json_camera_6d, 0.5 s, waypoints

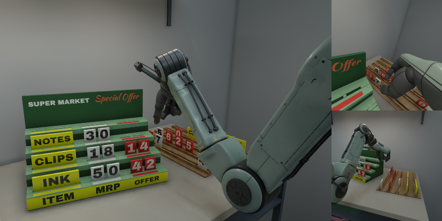R -16 23 907, -34 80 50, 52 -28 81, 10, tips 19 36 149, 21 76 150, 8 53 90, -14 48 80. Base. Camera 416, 3 -96 -27
{"arm": {"position": [-0.016, 0.023, 0.907], "rotation": [-0.786, -0.529, 0.321, 0.519, -0.281, 0.807], "gripper": 0.010, "thumb": [0.019, 0.036, 0.149], "index": [0.021, 0.076, 0.150], "middle": [0.008, 0.053, 0.090], "ring": [-0.014, 0.048, 0.080]}, "base": [0.000, 0.000, 0.000]}

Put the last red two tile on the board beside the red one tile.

{"arm": {"position": [0.051, 0.067, 0.981], "rotation": [-0.519, -0.593, 0.616, 0.824, -0.155, 0.544], "gripper": 0.009, "thumb": [0.019, 0.036, 0.149], "index": [0.020, 0.076, 0.150], "middle": [0.008, 0.052, 0.089], "ring": [-0.014, 0.048, 0.080]}, "base": [0.000, 0.000, 0.000]}
